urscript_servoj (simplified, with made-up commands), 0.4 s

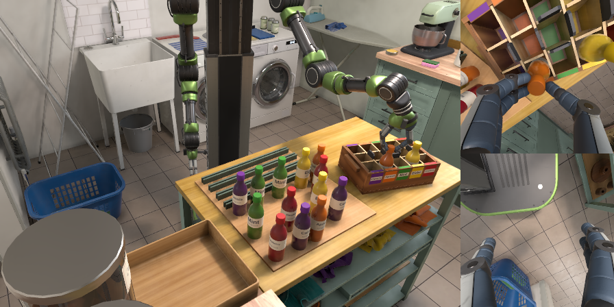R joints 3 -24 63 -2 -74 -1, 99 -224 573, 9 0 -100, 100 -1 9, 126, tips 0 -75 146, 12 74 147, -12 74 147. L joints 20 42 66 -25 -81 -138, 686 483 1040, -3 -6 -100, 43 90 -6, 21, tips 0 20 145, 12 -18 147, -12 -18 147. Torso joints 706. Base. Camera 1658 -284 1731, -82 14 -56, 16 99 1
right: servoj([0.0527, -0.4230, 1.1066, -0.0276, -1.2875, -0.0259])
right: rq_move(0)
right: set_thumb([0.000, -0.075, 0.146])
right: set_index([0.012, 0.074, 0.147])
right: set_middle([-0.012, 0.074, 0.147])
left: servoj([0.3495, 0.7381, 1.1525, -0.4317, -1.4205, -2.4098])
left: rq_move(212)
left: set_thumb([0.000, 0.020, 0.145])
left: set_index([0.012, -0.018, 0.147])
left: set_middle([-0.012, -0.018, 0.147])
set_torso([0.706])
set_base([0.000, 0.000, 0.0000])

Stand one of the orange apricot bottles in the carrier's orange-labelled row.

right: servoj([0.0527, -0.4234, 1.1084, -0.0277, -1.2891, -0.0260])
left: servoj([0.3492, 0.7367, 1.1514, -0.4312, -1.4209, -2.4100])
left: rq_move(185)
left: set_thumb([0.000, 0.027, 0.145])
left: set_index([0.012, -0.025, 0.147])
left: set_middle([-0.012, -0.025, 0.147])
set_base([0.000, 0.000, 0.0002])
